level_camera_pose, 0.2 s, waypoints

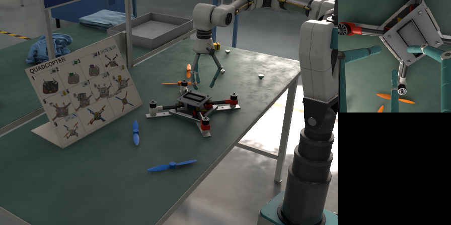R 132 711 1511, 0 100 0, -98 0 19, 60, tips 0 -37 200, 31 18 199, -32 18 199. Base. Camera 817, 0 49 87, 100 0 0
R533678628500600500402500519060t500500500i500500500m500500500 B500500500

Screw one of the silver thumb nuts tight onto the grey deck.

R538678643500600500404500474060
